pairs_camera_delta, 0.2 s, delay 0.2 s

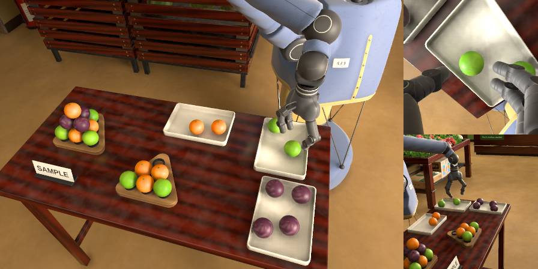R 301 3 974, 7 68 73, -45 -63 63, 69, tips 0 -46 176, 15 45 178, -15 45 178. Base. Camera 833, -6 -68 -73

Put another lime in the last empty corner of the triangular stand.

position x=+3 y=+24 z=+27 grip=-12 thumb thumb_x=+0 thumb_y=+7 thumb_z=+0 index index_x=+0 index_y=-7 index_z=+0 middle middle_x=+0 middle_y=-7 middle_z=+0 | base forward=+0 left=+0 turn_left=+0.0
